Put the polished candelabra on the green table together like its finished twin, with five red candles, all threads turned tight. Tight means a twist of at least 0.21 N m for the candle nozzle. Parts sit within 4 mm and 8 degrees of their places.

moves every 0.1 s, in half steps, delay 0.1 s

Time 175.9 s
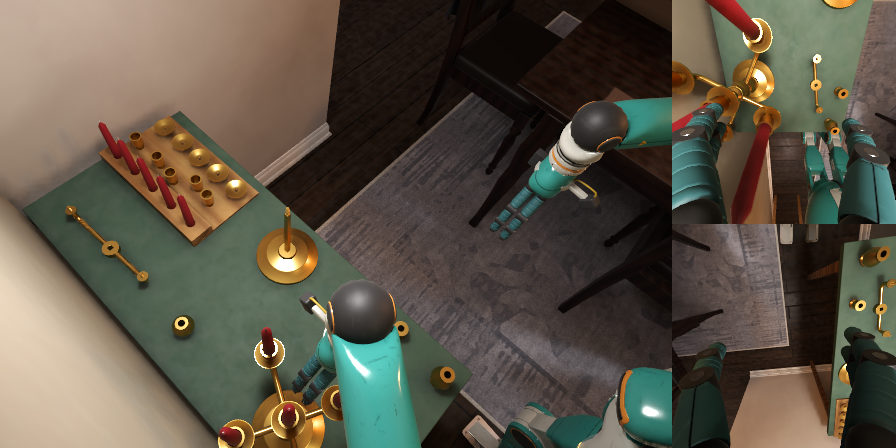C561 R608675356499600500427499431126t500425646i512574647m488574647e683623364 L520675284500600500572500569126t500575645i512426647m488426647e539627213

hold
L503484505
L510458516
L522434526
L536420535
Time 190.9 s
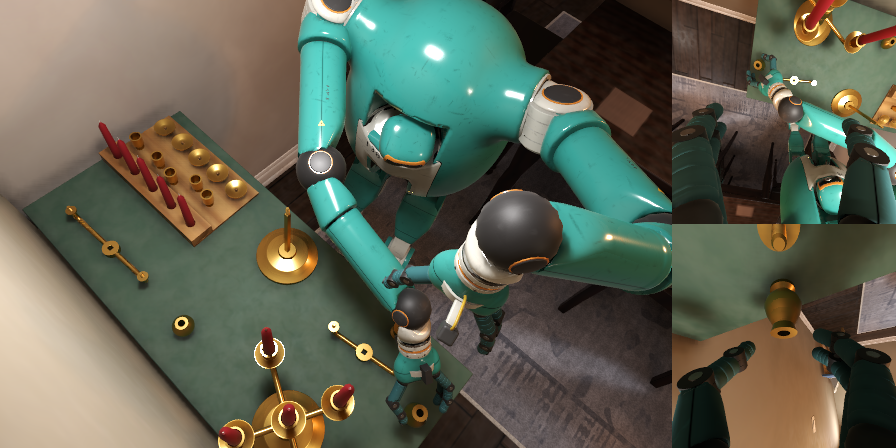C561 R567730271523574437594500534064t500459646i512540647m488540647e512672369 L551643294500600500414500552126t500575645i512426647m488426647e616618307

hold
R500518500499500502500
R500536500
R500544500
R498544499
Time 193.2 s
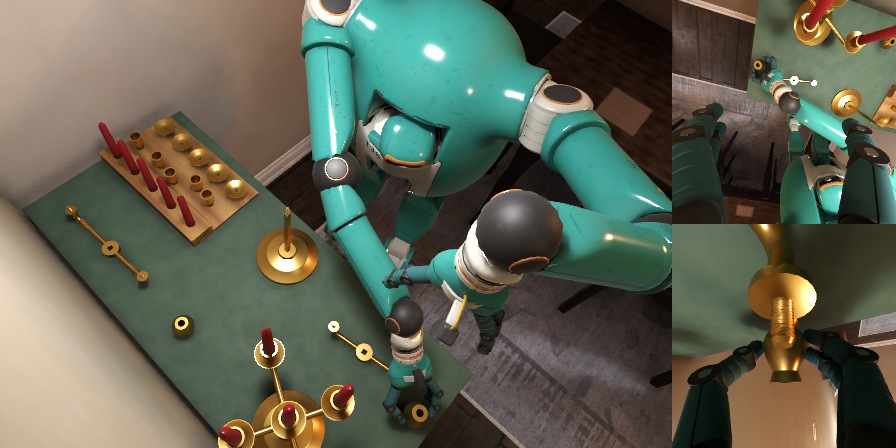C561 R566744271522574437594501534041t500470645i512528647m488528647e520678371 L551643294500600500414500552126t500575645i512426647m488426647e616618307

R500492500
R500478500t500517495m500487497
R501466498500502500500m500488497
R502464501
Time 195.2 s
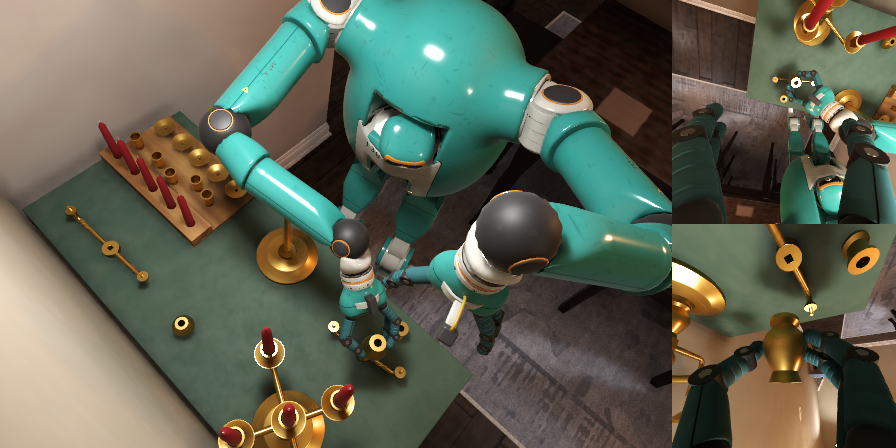C561 R538713302530574441588502547039t500471645i512528647m488527646e461661386 L551643294500600500414500552126t500575645i512426647m488426647e617618308

R444450576501488498500e428458565
R446448574501486498500e434456570
R447448576500486500500e440454575
R449448577500486500500e444454579
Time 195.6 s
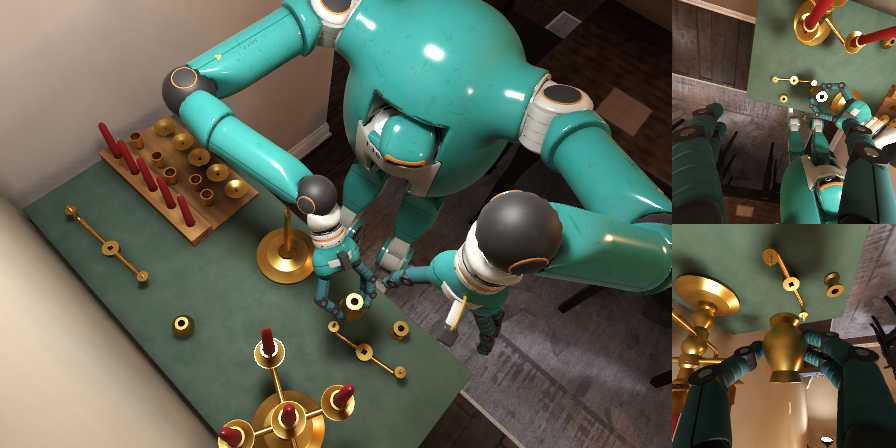C561 R527702318536574444583502555039t500471645i512528647m488527646e446652401 L551643294500600500414500552126t500575645i512426647m488426647e616618308

R447450578502486501500e451454584
R446450577503488500500e457454592
R447448576501488498500e465452598
R447454578500488500500e471456606
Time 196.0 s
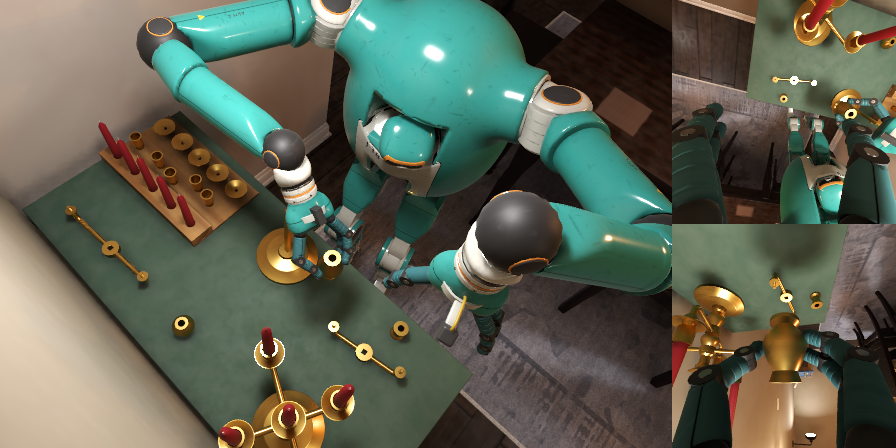C561 R515691335541575447578502563039t500471645i512528647m488527646e437642421 L551643294500600500414500552126t500575645i512426647m488426647e616618307

R446456580500488500500e478460610
R444458579500490500500e487462615
R447464576500490500500e497468610
R455472564e503470599
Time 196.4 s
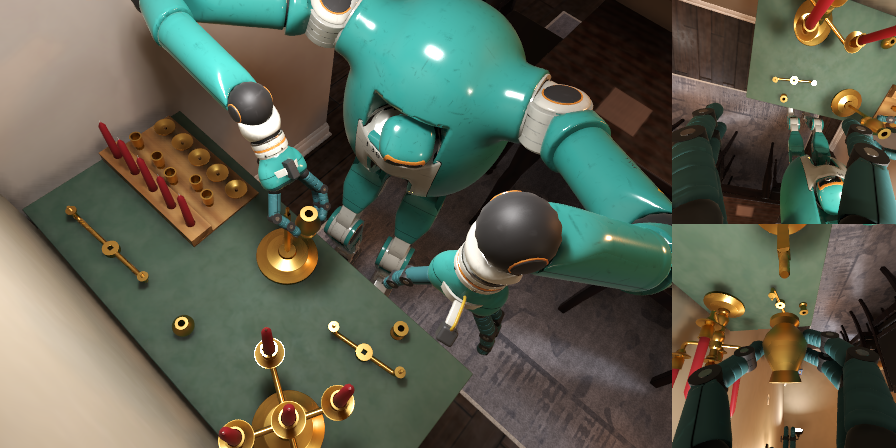C561 R503683352544575450573503568039t500471645i512528647m488527646e434634445 L551643294500600500414500552126t500575645i512426647m488426647e616618308

R465486549500496500500
R479490525
hold
R498500499500500500500
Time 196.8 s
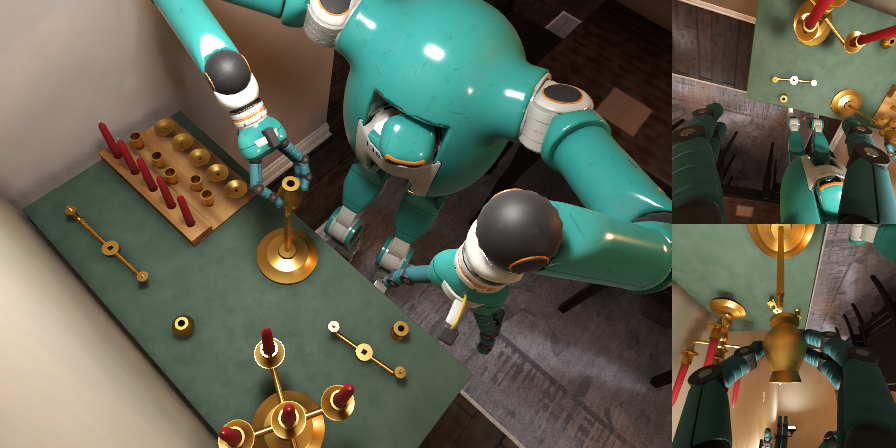C561 R497680361545575451571503570039t500471645i512528647m488527646e435631455 L551643294500600500414500552126t500575645i512426647m488426647e616618308

hold
hold
R497506497
R495516493
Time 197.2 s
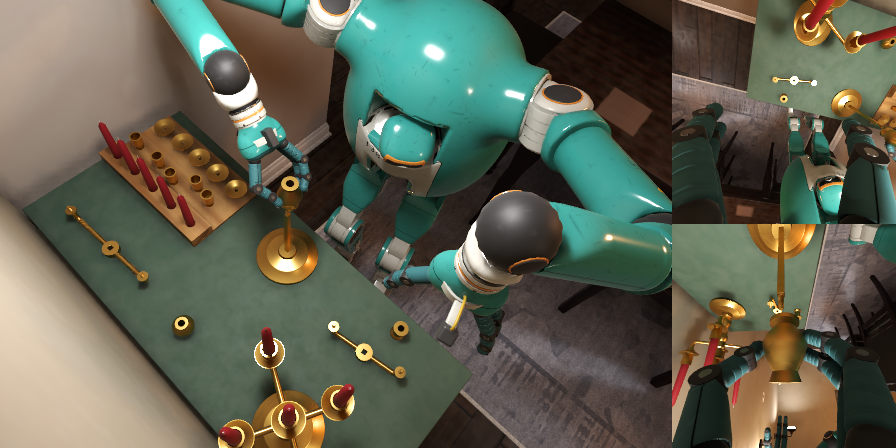C561 R497680361545575451571503570039t500471645i512528647m488527646e435632455 L551643294500600500414500552126t500575645i512426647m488426647e616618308

R497524495
R498526499
R499528502
R502528501
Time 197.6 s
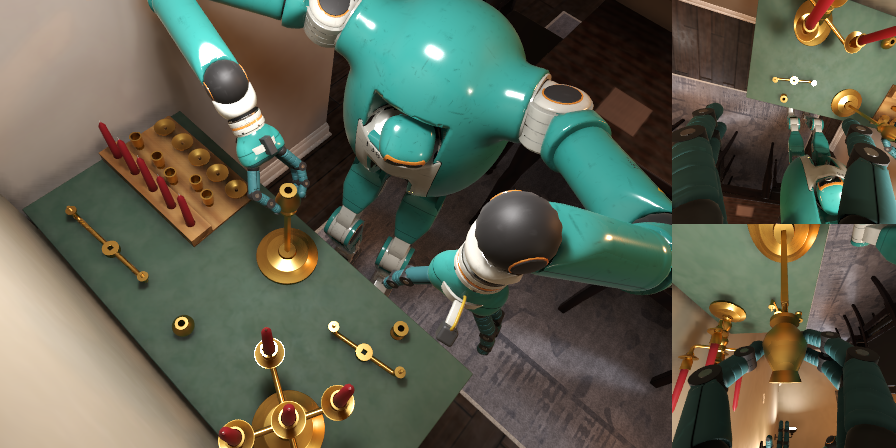C561 R496686360545575451571503570039t500471645i512528647m488527646e434634454 L551643294500600500414500552126t500575645i512426647m488426647e616618308

R502528501
R500530500
R500536500
R500546500
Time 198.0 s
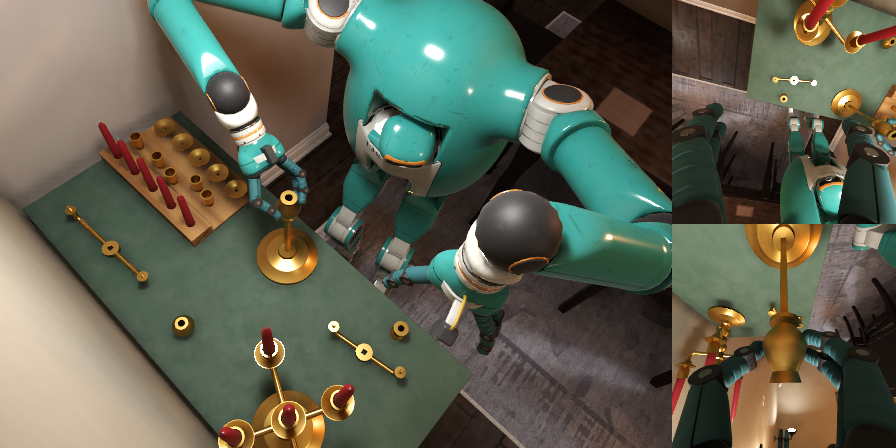C561 R496693360545575451571503570039t500471645i512528647m488527646e434637453 L551643294500600500414500552126t500575645i512426647m488426647e616618308

R500556500
R501564498
R501568498
R501566498e499530483
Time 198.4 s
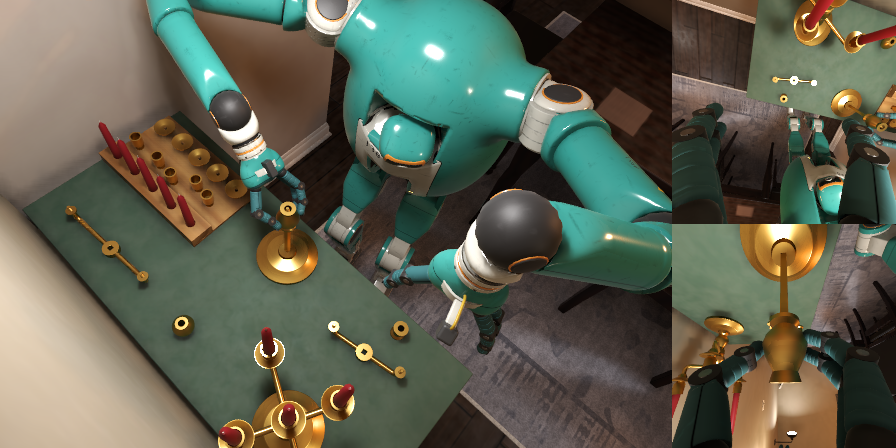C561 R496706360545575451571503570039t500472645i512528646m488527646e433644451 L551643294500600500414500552126t500575645i512426647m488426647e616618308

R501566498
R501566498
R501568498
R501566498
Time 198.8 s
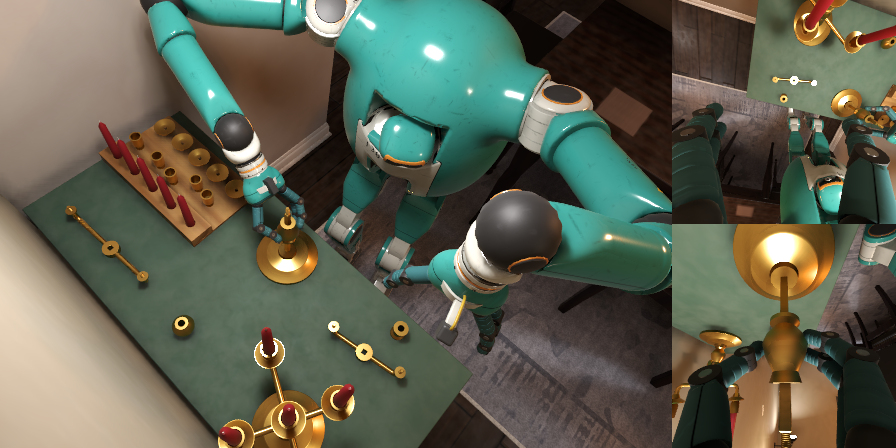C561 R496721359545575451571503570039t500472645i512528646m488527646e433652448 L551643294500600500414500552126t500575645i512426647m488426647e616618307

R501558498
R503548500
R503534500
R501520498
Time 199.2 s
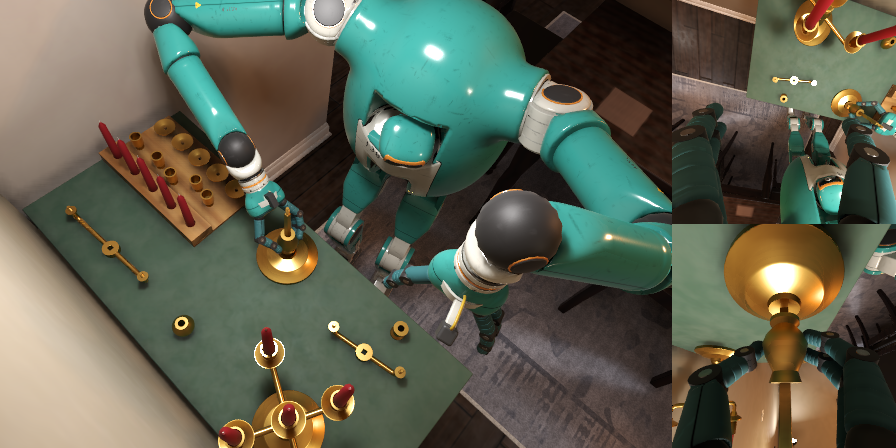C561 R496732359545575451571503570039t500472645i512528646m488527646e433658447 L551643294500600500414500552126t500575645i512426647m488426647e616618307

R501508498
hold
hold
R500498500
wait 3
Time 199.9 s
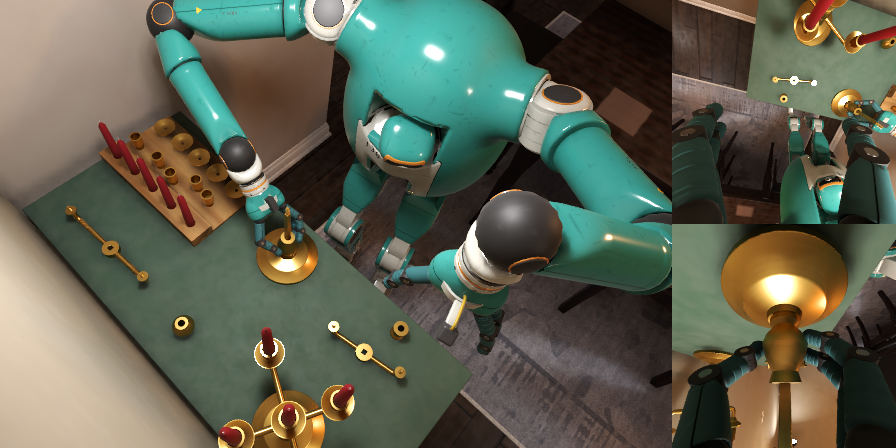C561 R496735359545575451571503570039t500471645i512528647m488527646e434660446 L551643294500600500414500552126t500575645i512426647m488426647e616618307

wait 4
R500500500t500512497i500490498m500492499
Rt500503500i500497500m500498500
Rt500499500i500501500m500501500
Rt500498500i500502500m500502500
Rt500497500i500503500m500503500
Rt500496500i500504500m500505500
Rt500492500i500507500m500509500
hold
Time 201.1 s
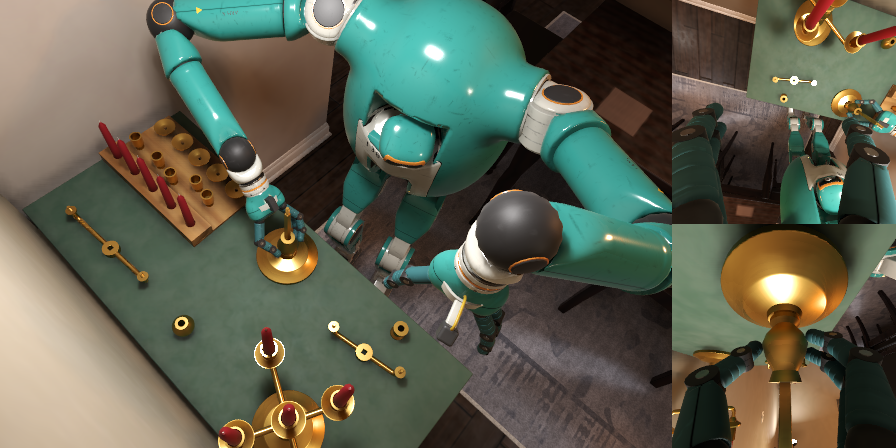C561 R496735359545575451571503570051t500465645i512534647m488533647e434660446 L551643294500600500414500552126t500575645i512426647m488426647e616618307

hold
hold
R497496503
R490480512
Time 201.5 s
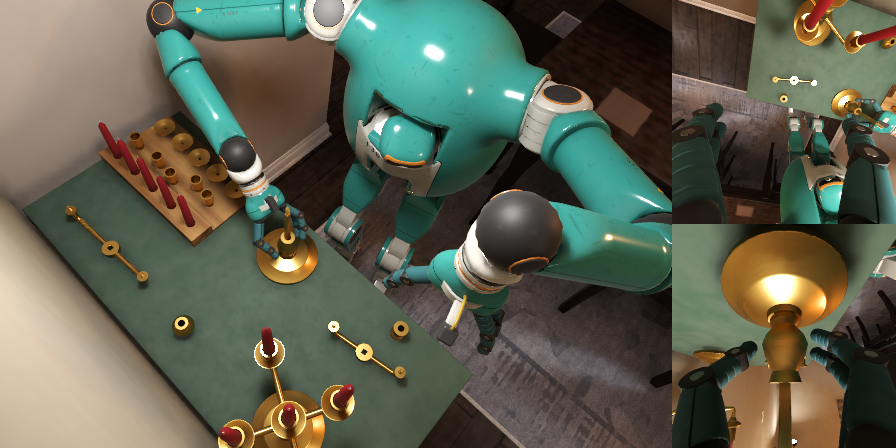C561 R496734360545575451571503570059t500461645i512537647m488538647e434660447 L551643294500600500414500552126t500575645i512426647m488426647e616618307

R483464517500498500500
R486466514502492501500
R491476508503486503500
R490480502505476504500
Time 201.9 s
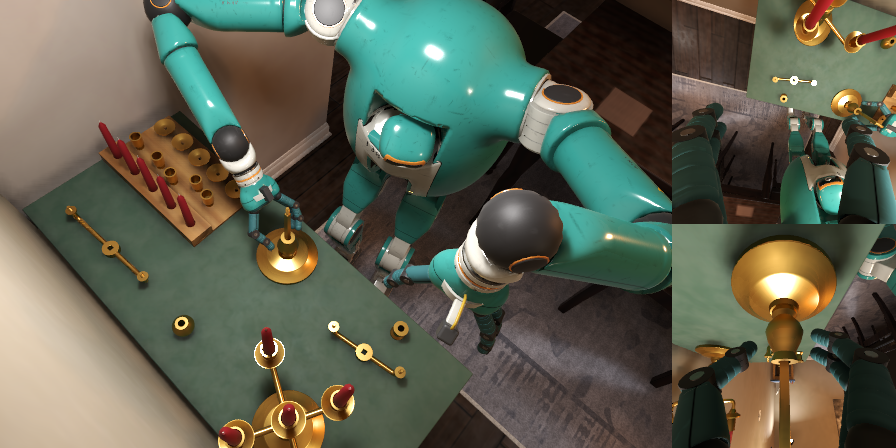C561 R493728363547576454567503574059t500461645i512537647m488538647e433653450 L551643294500600500414500552126t500575645i512426647m488426647e616618307

R490478499506468505500
R490476497506464505500
R487478497506462505500
R484480497506462505500
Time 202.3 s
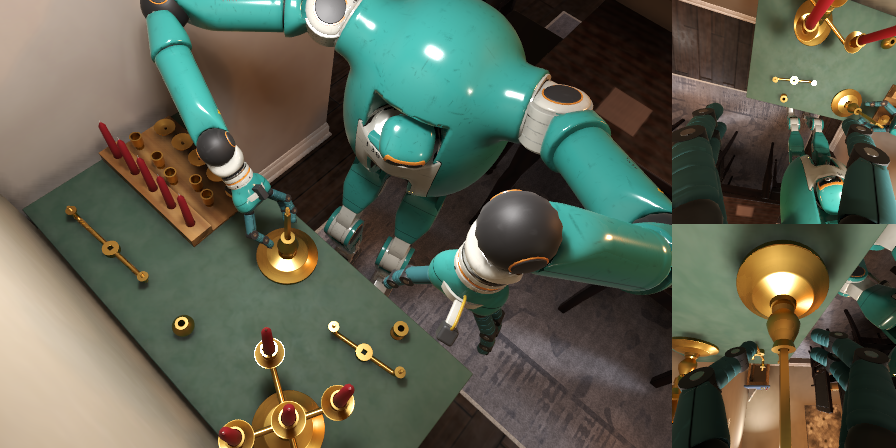C561 R491723363553579471546502589060t500461645i512537647m488538647e433652446 L551643294500600500414500552126t500575645i512426647m488426647e616618307

R480480496505462507500
R477482496505462507500
R474482497503464505500
R471484497503464505500e503492466
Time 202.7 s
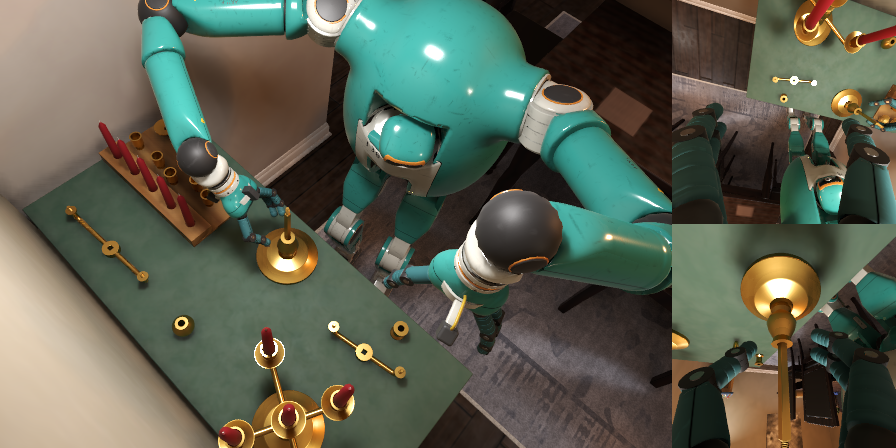C561 R486719363556582489519500598060t500461645i512537647m488538647e433652439 L551643294500600500414500552126t500575645i512426647m488426647e616618307

R470486496502462507500
R467488496502462507500
R467488496502464507500
R465490495502464507500
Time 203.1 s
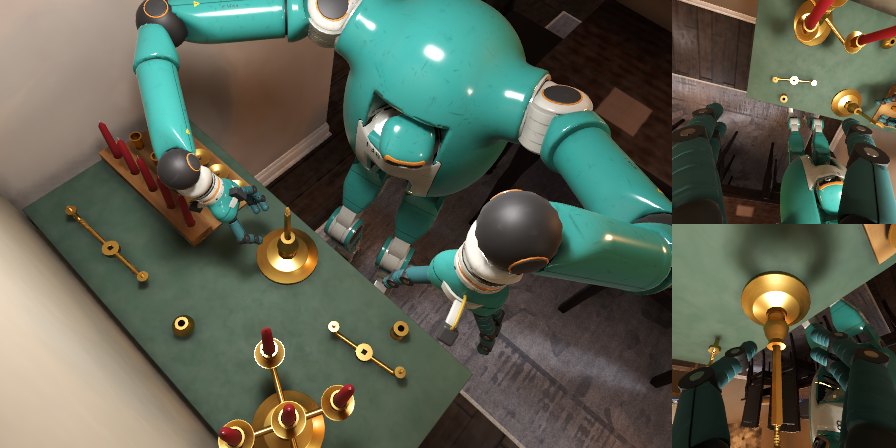C561 R479716362552585506491499600060t500461645i512537647m488538647e434651431 L551643294500600500414500552126t500575645i512426647m488426647e616618307

R463492495500462506500
R463494495500462506500
R463496495499464507500
R461498493499464507500
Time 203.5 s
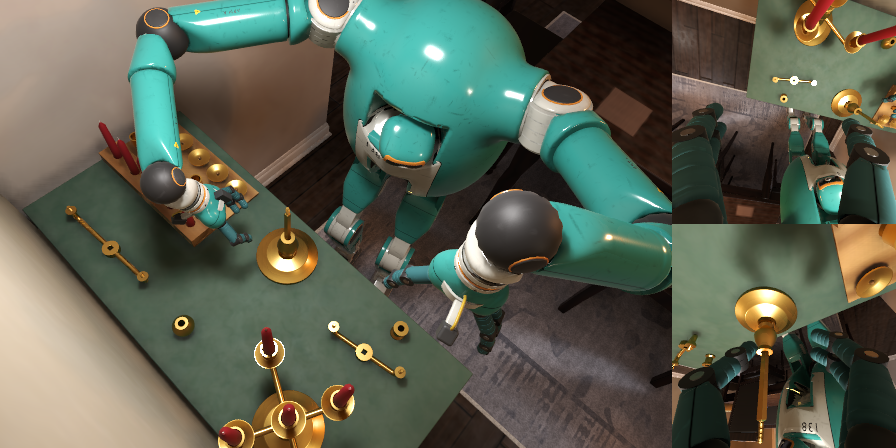C561 R471714362545587519463498593060t500461645i512537647m488538647e436651424 L551643294500600500414500552126t500575645i512426647m488426647e616618307

R460498495499462504500
R458500494499462504500
R458502494499464504500
R460504492499462504500
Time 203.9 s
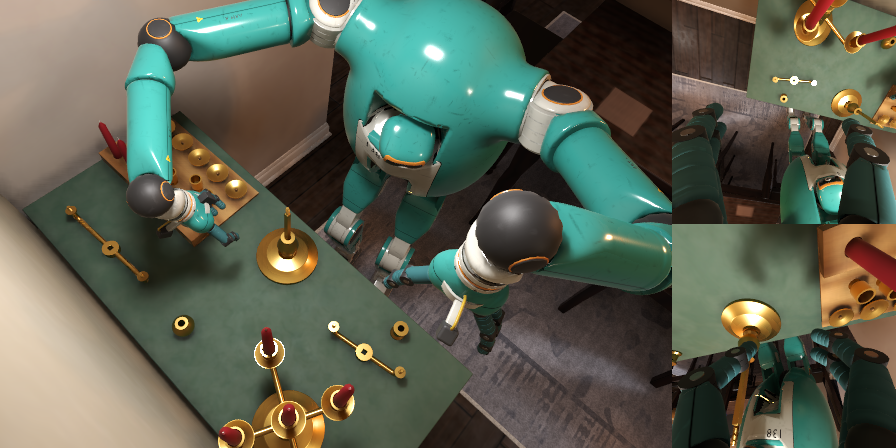C561 R461714361535589530439497579060t500461645i512537647m488538647e438651417 L551643294500600500414500552126t500575645i512426647m488426647e616618307

R460506492499462504500
R457508492497462503500
R457508492499462502500
R457510492499462502500
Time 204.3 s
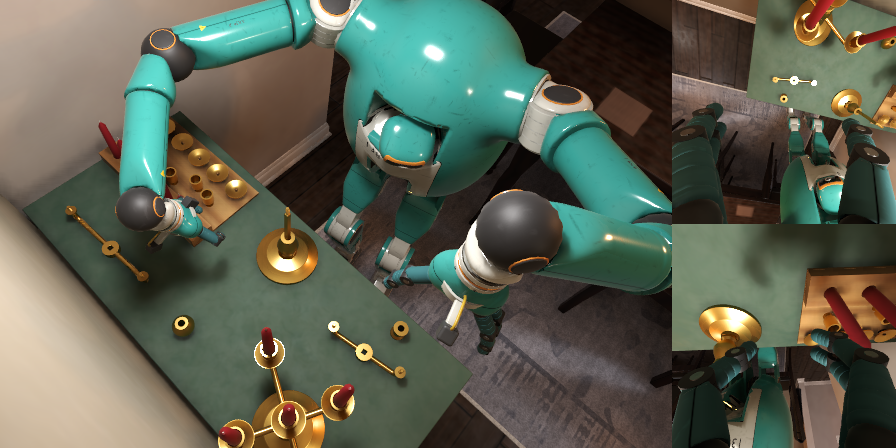C561 R452716359524590537419497558060t500461645i512537647m488538647e441652411 L551643294500600500414500552126t500575645i512426647m488426647e616618307

R457512492497462503500
R455514494497464503500
R455516494499464502500
R453516494499462502500
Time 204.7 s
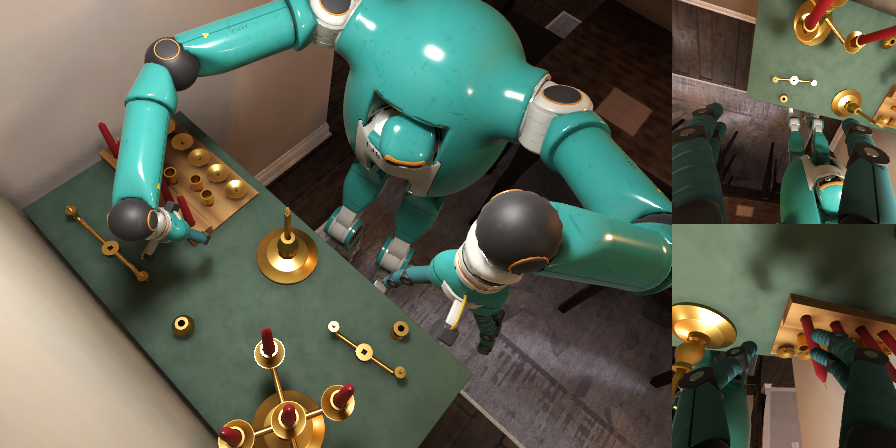C561 R442719358511590541406496534060t500461645i512537647m488538647e443653407 L551643294500600500414500552126t500575645i512426647m488426647e616618307

R453518494499462502500
R450518494499462502500
R450520494497462500500
R449522496497462500500
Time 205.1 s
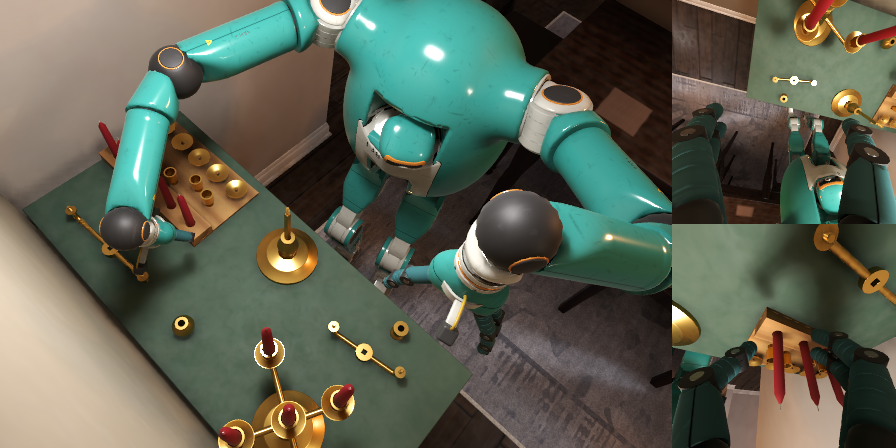C561 R430723357499591541400496506060t500461645i512537647m488538647e444654404 L551643294500600500414500552126t500575645i512426647m488426647e616618307

R446524499497462503500
R443524499499462502500
R442524501497462500500
R441526502497462500500
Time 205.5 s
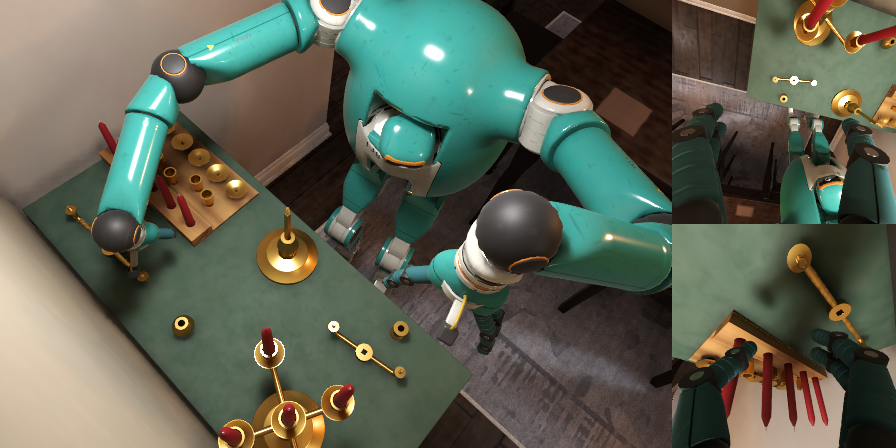C561 R418729356487592538403495477060t500461645i512537647m488538647e445656404 L551643294500600500414500552126t500575645i512426647m488426647e616618307

R436526504497462500500
R436526504497462500500
R436526504497462500500
R441526505498462499500
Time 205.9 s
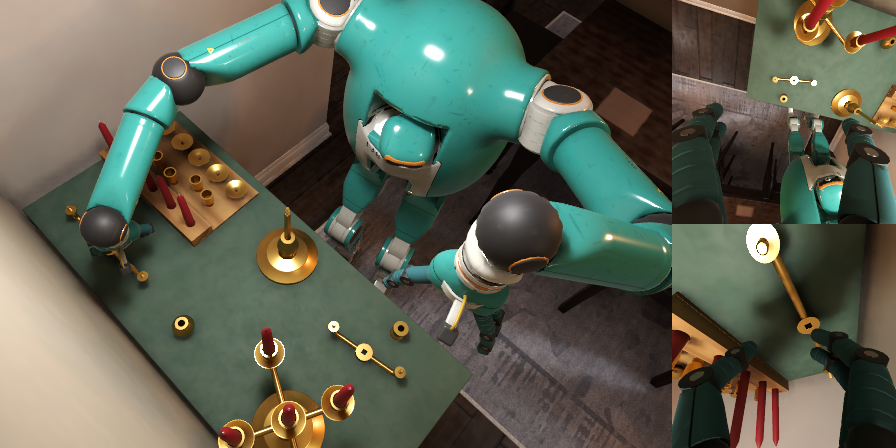C561 R404734357477592531413495451060t500461645i512537647m488538647e445658405 L551643294500600500414500552126t500575645i512426647m488426647e616618307

R451524506498466499500
R472512502499480502500
hold
R500500500
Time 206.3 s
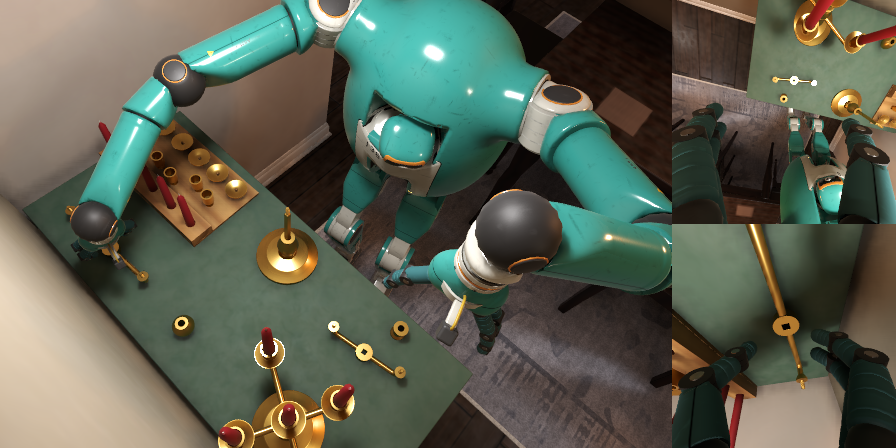C561 R397737358472592526422494437060t500461645i512537647m488538647e444660406 L551643294500600500414500552126t500575645i512426647m488426647e616618307

hold
R499502502
R494504500500492500500
R492506501500486500500
hold
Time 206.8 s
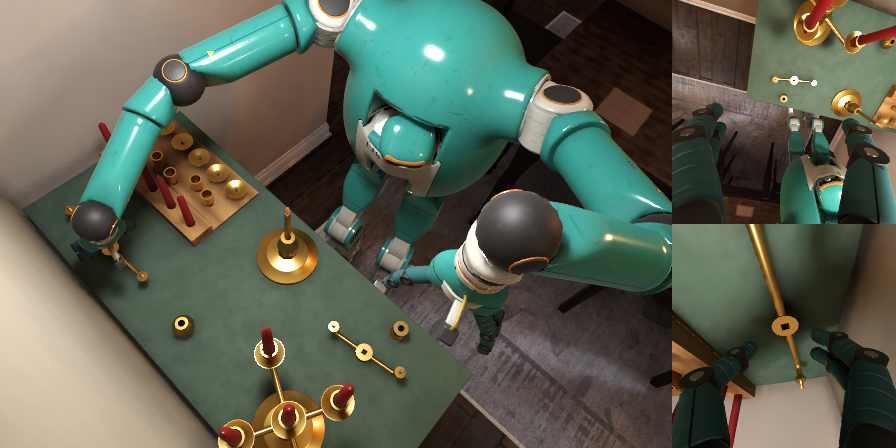C561 R396738358472592526424494436060t500461645i512537647m488538647e444660407 L551643294500600500414500552126t500575645i512426647m488426647e616618307

hold
R500500500
hold
R499504502t500504500i500497500m500496500
R497514503500500497500t500505500
